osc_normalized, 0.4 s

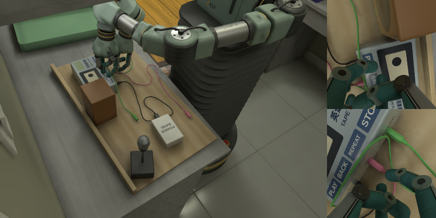R 475 -151 839, 34 1 -94, -94 -4 -34, 23, tips 0 28 102, 14 7 146, -14 8 146. L 551 -84 892, 18 9 -98, 93 32 20, 24, tips 0 -29 102, 13 -8 146, -14 -7 147. Base. Camera 786 586 1578, -39 -48 -79, -84 53 10

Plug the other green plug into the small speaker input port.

[0.001, 0.006, 0.118, 0.000, 0.000, 0.000, 0.67, 0.000, 0.000, 0.000, 0.000, 0.000, 0.000, 0.000, 0.000, 0.000, -0.168, 0.294, -0.029, 0.089, -0.072, 0.719, 0.67, 0.000, 0.000, 0.000, 0.000, 0.000, 0.000, 0.000, 0.000, 0.000, 0.000, 0.000, 0.000]
